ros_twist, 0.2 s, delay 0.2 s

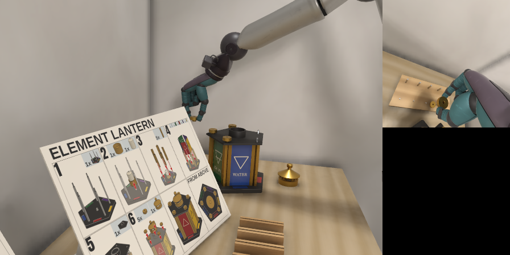R 643 -208 1007, 0 1 -100, 95 -32 -1, 11, tips 16 25 124, 15 59 127, 6 44 65, -10 42 58, -21 41 53. Base. Camera 432 821 1255, 20 -94 -26, -98 -21 3

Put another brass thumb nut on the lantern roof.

twist: {linear: {x: -0.252, y: -0.091, z: -0.031}, angular: {x: 0.00, y: 0.01, z: -1.30}}
gripper: {position: 0.000}
thumb: {thumb_x: -0.001, thumb_y: -0.015, thumb_z: 0.001}
index: {index_x: -0.001, index_y: 0.011, index_z: 0.002}
middle: {middle_x: 0.000, middle_y: -0.005, middle_z: 0.010}
ring: {ring_x: 0.001, ring_y: -0.001, ring_z: 0.008}
little: {little_x: 0.000, little_y: 0.000, little_z: 0.000}
cmd_vel: {linear: {x: 0.000, y: 0.000}, angular: {z: 0.00}}
